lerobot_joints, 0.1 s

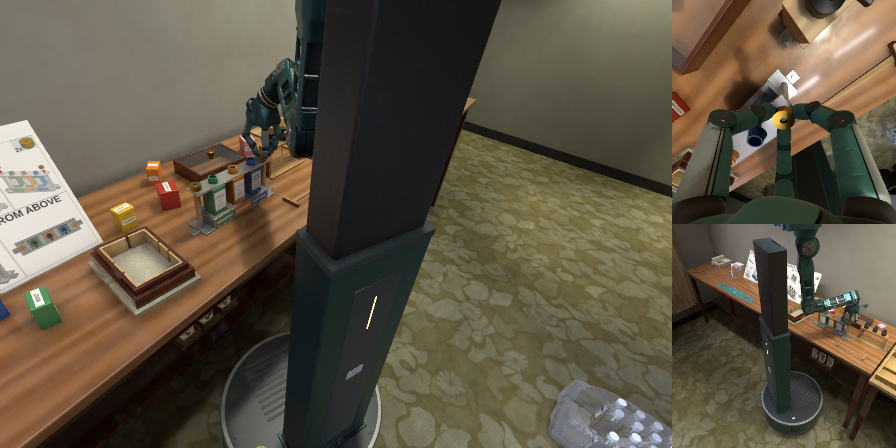R joints 20 -1 107 34 -84 123, 409 -52 138, 1 0 -100, -77 -64 -1, 23, tips 0 -21 152, 17 10 152, -16 9 152. Torso joints 838. Base. Camera -463 367 634, 61 -51 -61, -57 -82 12
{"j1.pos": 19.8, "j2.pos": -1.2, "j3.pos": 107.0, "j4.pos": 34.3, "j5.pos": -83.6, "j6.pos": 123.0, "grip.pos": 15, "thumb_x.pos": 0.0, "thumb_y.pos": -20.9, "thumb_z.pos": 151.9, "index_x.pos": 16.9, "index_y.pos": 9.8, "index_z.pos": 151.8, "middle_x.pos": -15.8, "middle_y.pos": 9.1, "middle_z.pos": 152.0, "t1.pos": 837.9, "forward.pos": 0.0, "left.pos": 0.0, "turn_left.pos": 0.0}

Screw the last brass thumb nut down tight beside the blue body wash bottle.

{"j1.pos": 14.6, "j2.pos": -5.5, "j3.pos": 111.5, "j4.pos": 17.7, "j5.pos": -69.0, "j6.pos": 152.4, "grip.pos": 5, "thumb_x.pos": 0.0, "thumb_y.pos": -14.8, "thumb_z.pos": 148.9, "index_x.pos": 9.5, "index_y.pos": 5.8, "index_z.pos": 148.4, "middle_x.pos": -7.5, "middle_y.pos": 4.8, "middle_z.pos": 148.0, "t1.pos": 837.9, "forward.pos": 0.2, "left.pos": 0.0, "turn_left.pos": 0.0}
